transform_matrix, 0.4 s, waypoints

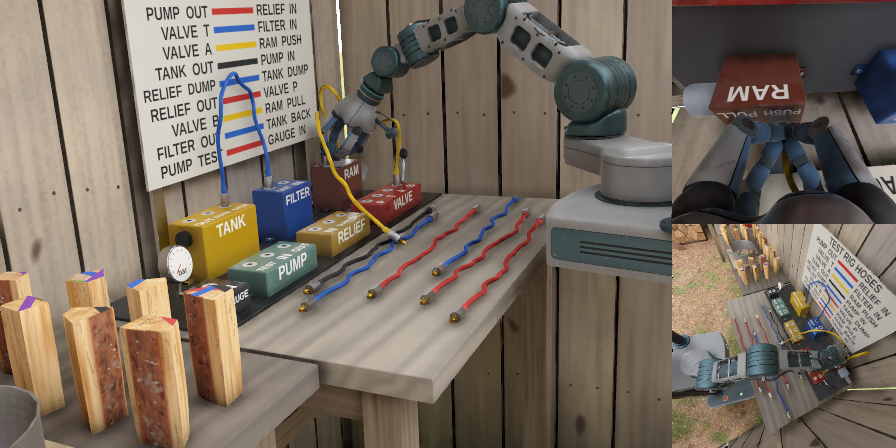R 821 -109 141, 59 17 -79, 42 77 48, 6, tips 0 -11 154, 11 0 156, 0 14 154, -16 0 154. Base. Camera -335 1281 445, 62 -74 -26, -78 -63 -7
matrix: -0.692 0.417 0.589 0.821 0.611 0.772 0.172 -0.109 -0.383 0.479 -0.790 0.141; gripper: 0.006; thumb: 0.000 -0.011 0.154; index: 0.011 0.000 0.156; middle: 0.000 0.014 0.154; ring: -0.016 0.000 0.154
base: 0.000 0.000 0.000

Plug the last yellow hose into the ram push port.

matrix: -0.693 0.421 0.585 0.823 0.615 0.769 0.176 -0.108 -0.375 0.482 -0.792 0.138; gripper: 0.036; thumb: 0.000 -0.026 0.157; index: 0.026 0.000 0.157; middle: 0.000 0.028 0.158; ring: -0.031 0.000 0.159
